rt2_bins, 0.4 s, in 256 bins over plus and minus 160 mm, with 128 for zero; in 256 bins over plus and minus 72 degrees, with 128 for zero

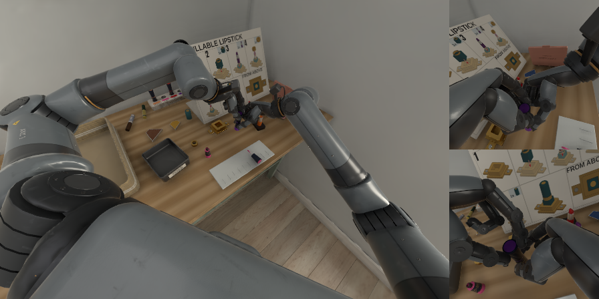R 521 126 92, -53 56 -64, 83 51 -23, 6, tips 16 30 123, 25 60 125, 6 45 64, -14 43 57. L 515 129 143, 7 -42 -91, -99 -11 -2, 14, tips 17 -31 123, 25 -62 124, 6 -62 125, -13 -40 62. Base. Head 22 54. Camera 118 27 492, 55 22 -81, 37 -93 0

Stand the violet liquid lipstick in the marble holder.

0 128 129 129 129 128 172 255 128 127 128 128 130 129 128 128 128 128 128 128 129 129 129 128 127 84 255 127 131 129 129 126 128 128 126 128 128 128 125 128 128 128 128 128
